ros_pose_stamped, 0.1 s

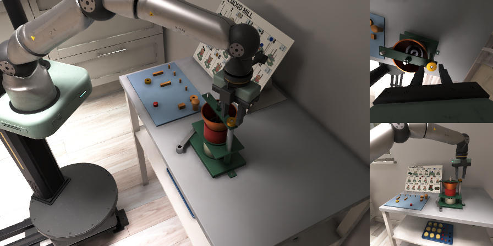R 715 21 218, 0 0 -100, 93 -37 0, 37. Camera 821 -591 806, -26 66 -71, 93 36 -1
pose: {position: {x: 0.7146, y: 0.0214, z: 0.2181}, orientation: {x: -0.828, y: -0.560, z: 0.001, w: 0.000}}
gripper: {position: 0.0370}

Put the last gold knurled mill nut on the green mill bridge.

pose: {position: {x: 0.6984, y: 0.0337, z: 0.2445}, orientation: {x: -0.800, y: -0.600, z: 0.001, w: 0.000}}
gripper: {position: 0.0410}
